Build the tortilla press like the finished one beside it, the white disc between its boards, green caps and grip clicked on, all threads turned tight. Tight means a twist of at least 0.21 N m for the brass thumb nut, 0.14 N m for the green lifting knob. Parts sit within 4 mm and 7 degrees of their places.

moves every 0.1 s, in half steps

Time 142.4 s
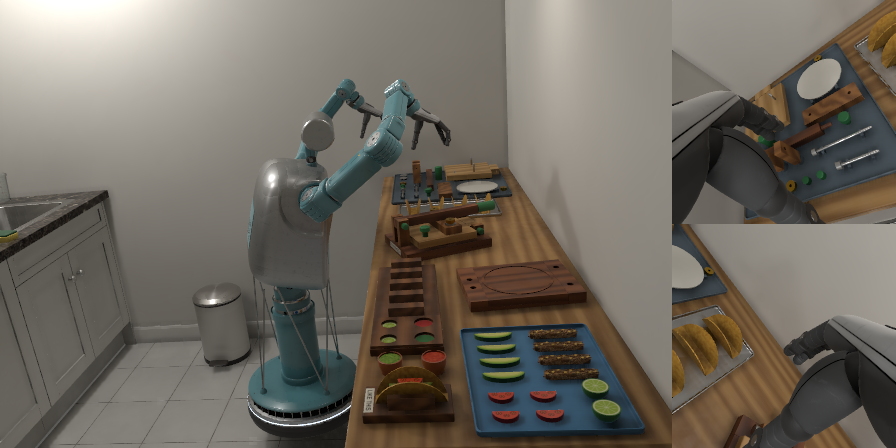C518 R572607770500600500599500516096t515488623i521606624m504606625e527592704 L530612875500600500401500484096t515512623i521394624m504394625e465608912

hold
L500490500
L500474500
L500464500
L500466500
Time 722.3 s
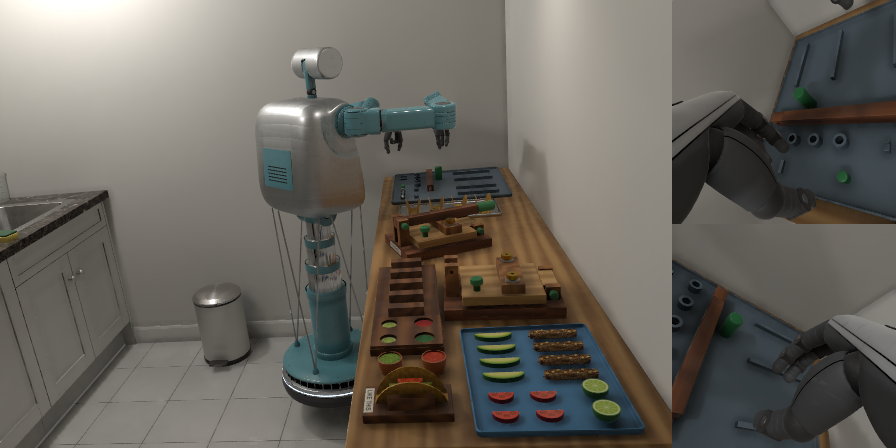C518 R600633878500600500549500587042t515518624i524575625m507575625e587588784 L550637901499600498420498440029t515484625i515423625m507456574e476600935

R503550500e507564502 L501550502e505602488
R502544499e507558502 L500544500500500500500e506588489
R500538500e507554502 L499538498e509582489
R499536498e507554502 L500538500e511586485
R500528500e507552502 L500530500e515584481
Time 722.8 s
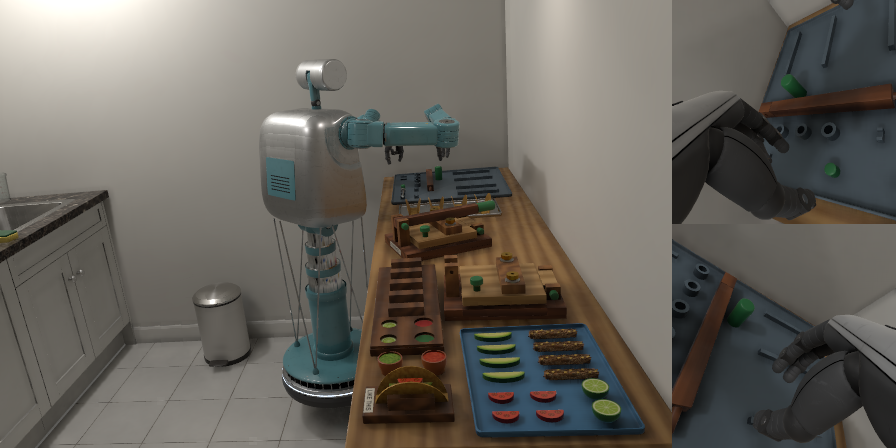C518 R600645878500600500549500587042t515518624i524575625m507575625e589604784 L550649901499600498420498440029t515484625i515423625m507457574e478625931

R499512498e504534502 Le513564478
hold
hold
hold
hold
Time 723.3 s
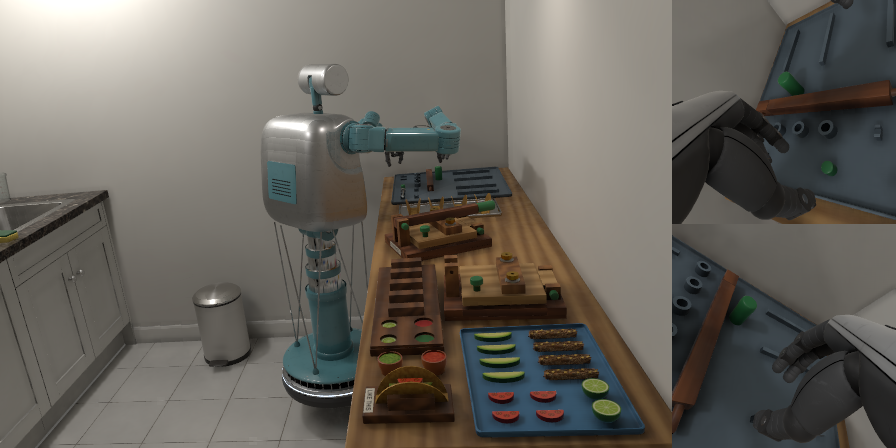C518 R600646878500600500549500587042t515518624i524575625m507575625e589608784 L550650901499600498420498440029t515484625i515423625m507457574e479633929

hold
Lt500502500i501496501m499500503
Lt500510501i503487501m499496520
Lt500520500i505478500m498478541
L500500500t500525498i506478498m500453546
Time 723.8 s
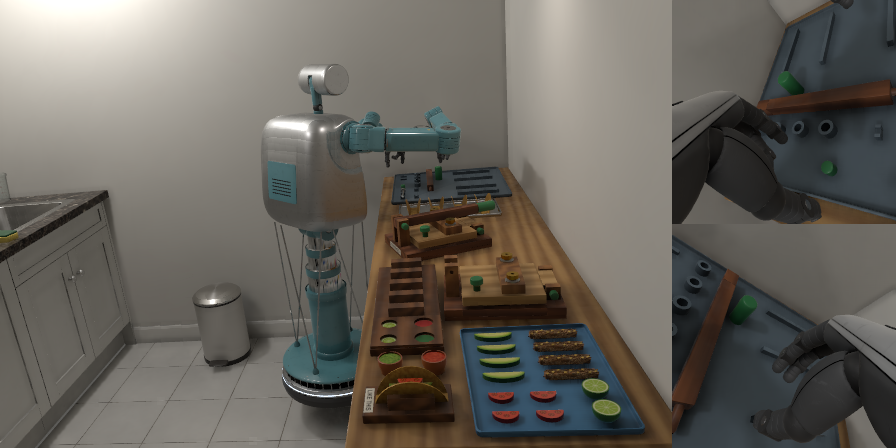C518 R600646878500600500549500587042t515518624i524575625m507575625e589608785 L550650901499600498420498440055t515497625i518406626m505448605e479633929

Lt500519497i506485498m500449531
Lt500511498i504491498m502456511
Lm501476501
hold
hold
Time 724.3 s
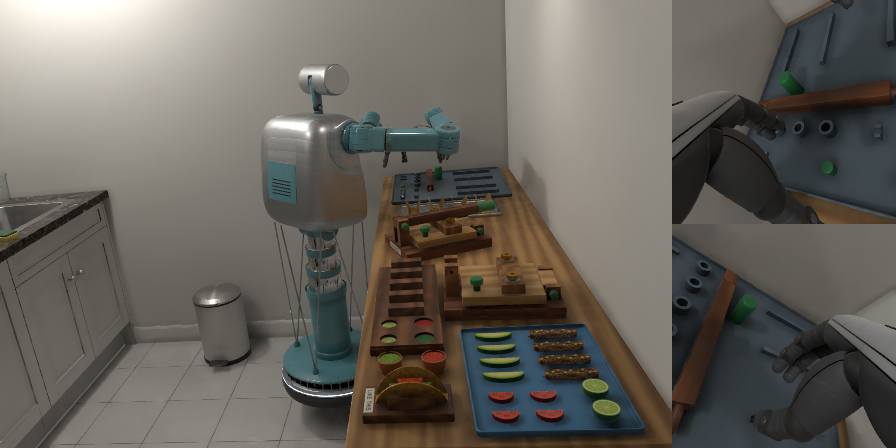C518 R600646878500600500549500587042t515518624i524575625m507575625e589608785 L550650901499600498420498440096t515512623i523394624m506394626e479633929

hold
L522508504502514499500t500492502i500508502m500504500e498486510
L549518510502528499500t500486502i500514502m500509500e499478514
L574528518500542500500t500484501i500515501m500512500
L592536520499552498500t500489500i500511500m501512500
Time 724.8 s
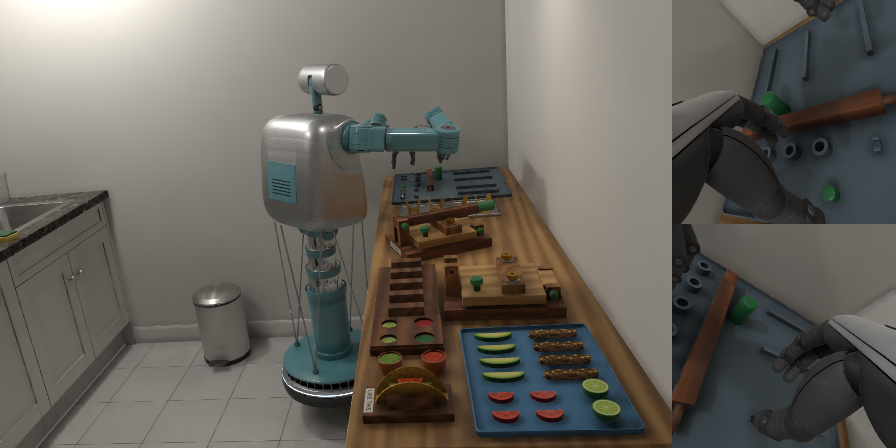C518 R600646878500600500549500587042t515518624i524575625m507575625e589608785 L562655904498600499408498460077t515498625i523409626m506404625e480630930

L602540522500560497500t500491500i501509500m501512500
L603540524502560496500t500489500i501511500m500512500
L599538522500558494500t500488500i500511500m500512500
L591538519500552494500t500501500i500500499m500504500
L559540512502534496500t500496499i500501499m500503499
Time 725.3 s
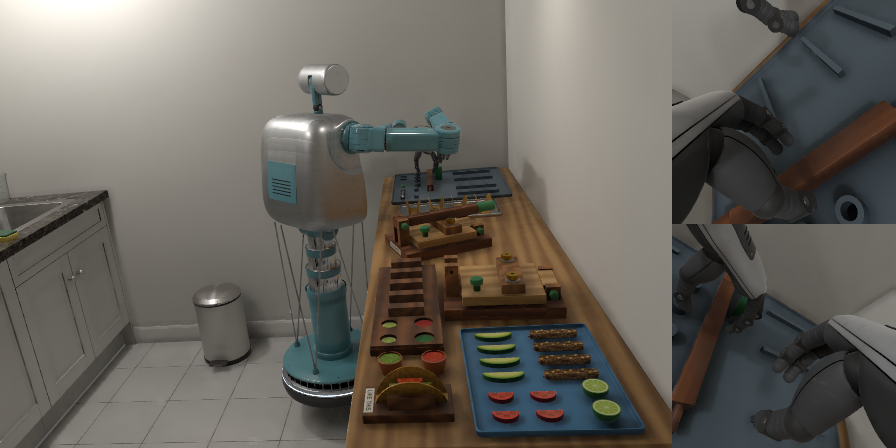C518 R600646878500600500549500587042t515518624i524575625m507575625e589608785 L587665909499600500400499509054t515488625i524419625m507418626e491625922

L525540504500516497500t500501500i500502500m500502500
L507528502t500497500i500505500m500505500
L503512500t500499500i500501500m500501500
Lt501490499i500504500m500504499
Lt500497500i500501500m500502500
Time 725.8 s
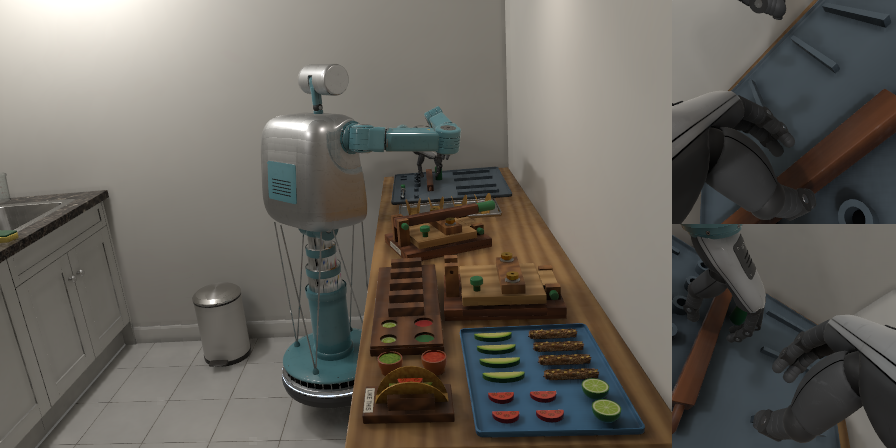C518 R600646878500600500549500587042t515518624i524575625m507575625e589608785 L588670909500600500401500513044t515482624i524423625m506423625e493625918

Lt500494499i500504500m500504500
Lt500502500i500499500m500500501
Lt500502500
L502500499i500499500m500499500
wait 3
L500516500
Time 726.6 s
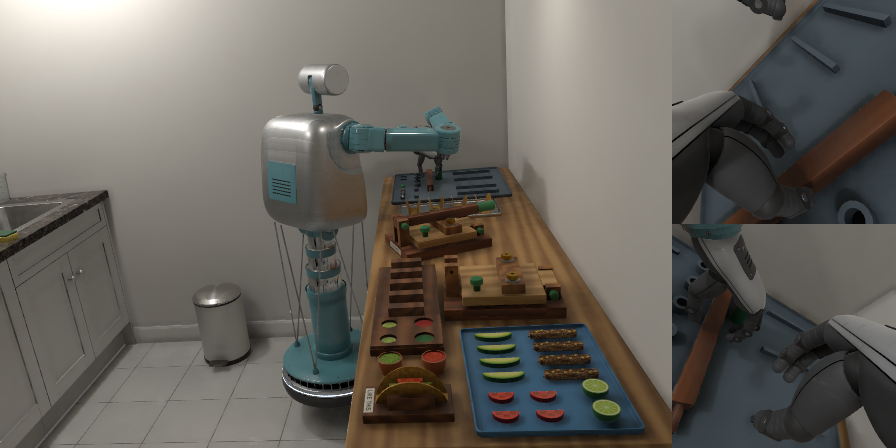C518 R600646878500600500549500587042t515518624i524575625m507575625e589608784 L588670909500600500401500513044t515482624i524424625m506424625e493625918

L497530500501500502500
L497536500
L500530500
L500518500
hold
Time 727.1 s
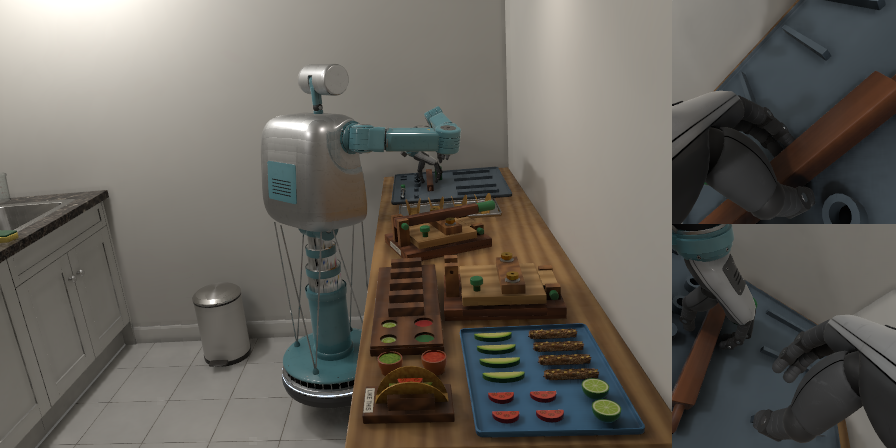C518 R600646878500600500549500587042t515518624i524575625m507575625e589608785 L588677909500600500401500513044t515482624i524424625m506424625e493628916

hold
hold
Lt500495500i500505500m500505500
hold
Lt500495500m500505500
Lt500496500i500505500m500505500
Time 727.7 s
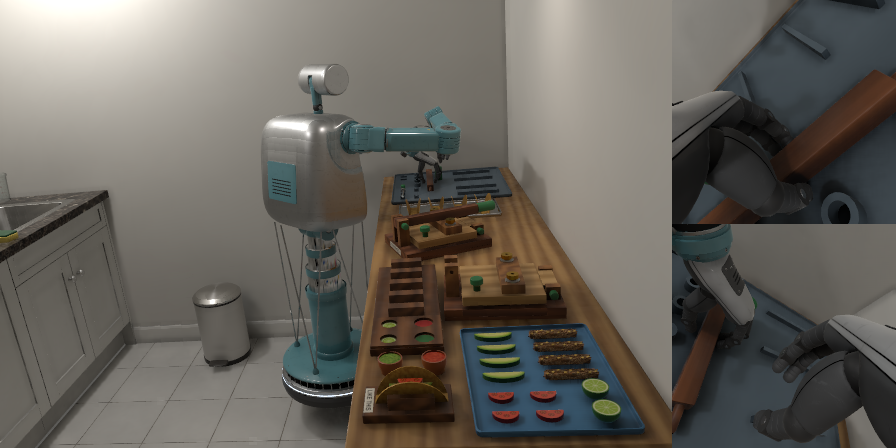C518 R600646878500600500549500587042t515518624i524575625m507575625e589608785 L588677909500600500401500513035t515478624i524428625m506428625e493628916

Lt500496500m500505500
Li500504500m500505500
Lt500496500i500505500m500505500
Lt500496500m500505500
Lt500501500i500505500m500499500
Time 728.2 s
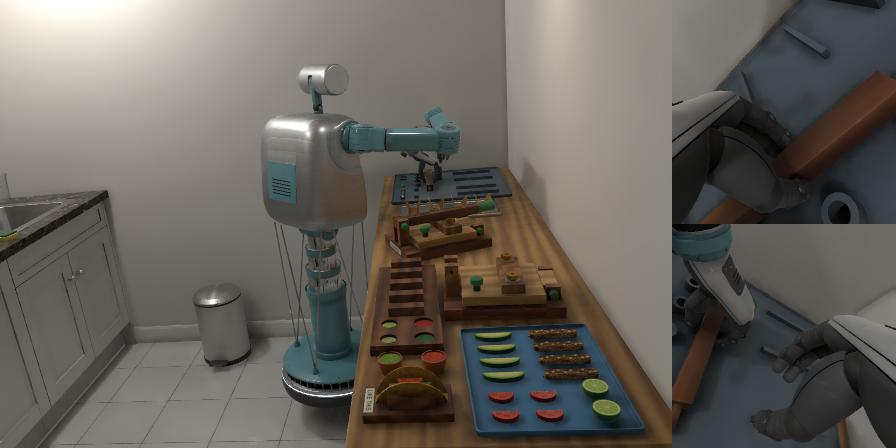C518 R600646878500600500549500587042t515518624i524575625m507575625e589608785 L588677909500600500401500513025t515475625i524434625m507434626e493628916

Lt500495499i500501500m500502499
Lt501486496i499505498m500506497
Lt502477493i498509497m499511496
Lt502476493i498510497m499511496
Lt502477493i498511497m499511496
hold
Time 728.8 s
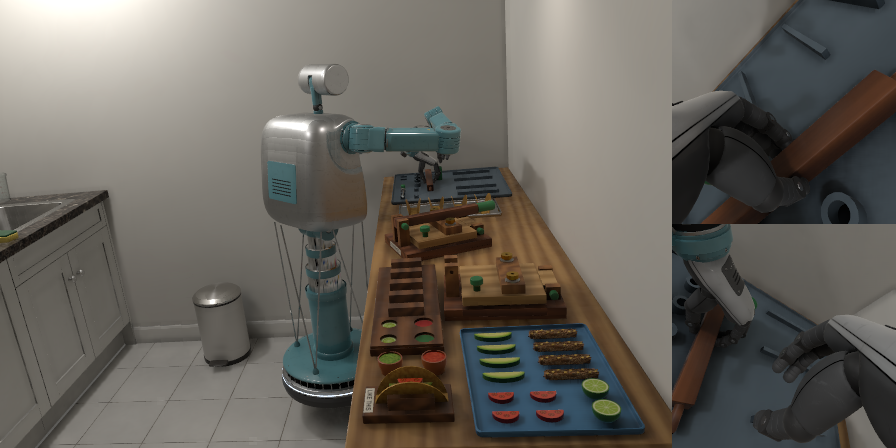C518 R600646878500600500549500587042t515518624i524575625m507575625e589608785 L588677909500600500401500513022t515472624i523435625m506435625e493628916

hold
R501506523500506500500t500498500i500502500m500502500 L500482500m500511496
R501512547500512500500 L496464498
R502516572500516500500 L476456494
R503520588500520500500 L451458487e458504550
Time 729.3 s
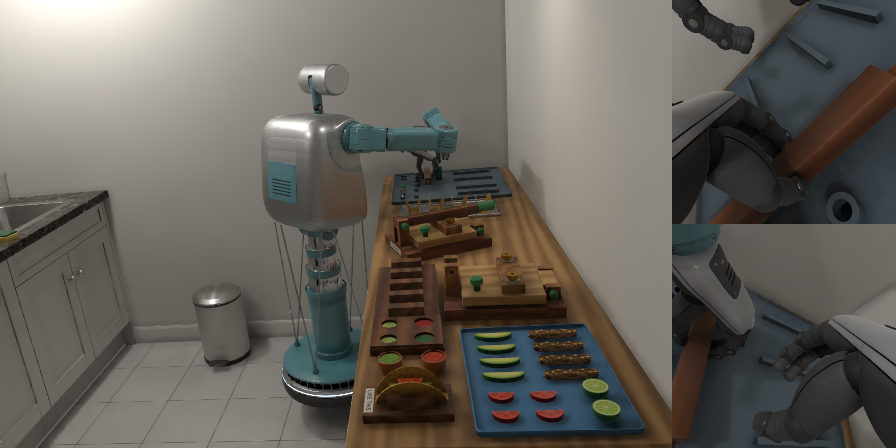C518 R600649889500600500557501582045t515517624i524577625m507577625e589609794 L585670908500600500401500513022t515472624i523435625m507435625e491627920

R502522599500524500500 L428466481
R502524605502524499500 L414476477500500500500
R502524605502524499500 L407482475
R502524602502524499500 L408482474
R503526598502524499500 L414482477
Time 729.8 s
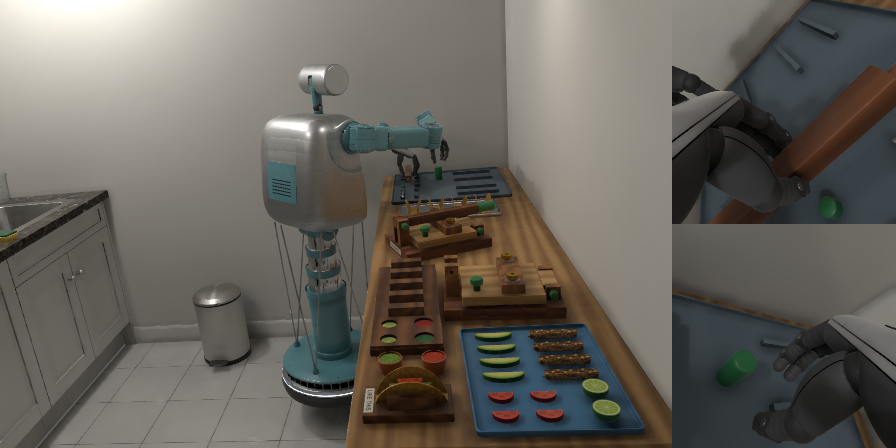C518 R601656916499600499574501568046t515517624i524577625m507577625e580610824 L562664902501600501401501512022t515472624i523435625m507435625e475632933

R504528587502522499500 L422484478
R502534554 L440486483
R500534521500504497500 L460492487
R503524503 L481496493
R501510502502502499500
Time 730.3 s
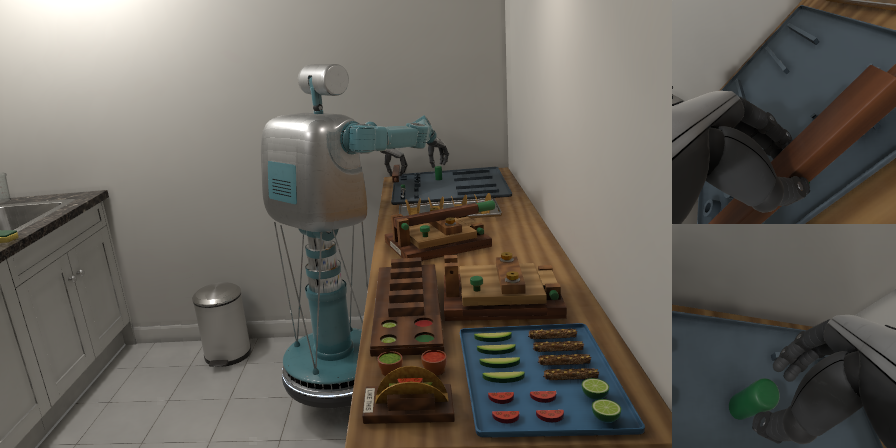C518 R602663926500600499579501561046t515517624i524577625m507577625e568611839 L550662899500600501401500512022t515472624i523435625m507435625e466634937

hold
L500498500
hold
hold
R502498499
R503498497
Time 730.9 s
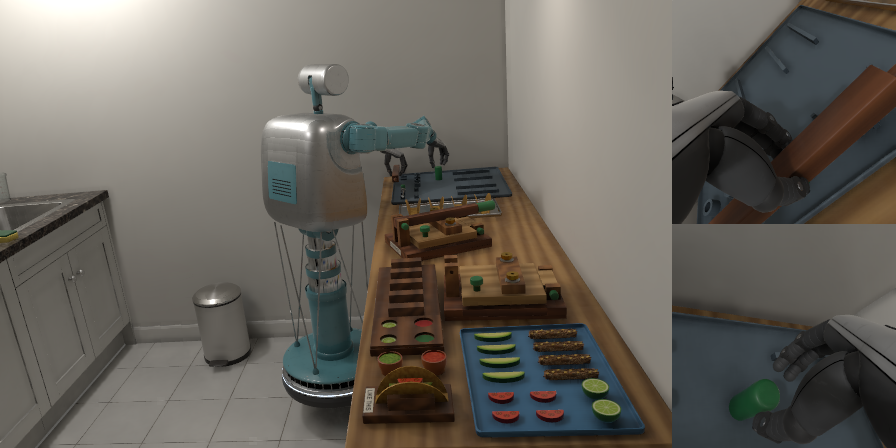C518 R602663926500600500579500561046t515517624i524577625m507577625e568611839 L550662899500600500401500512022t515472624i523435625m507435625e466634937

hold
hold
hold
R498516501
R498530504500498500500
R498536504
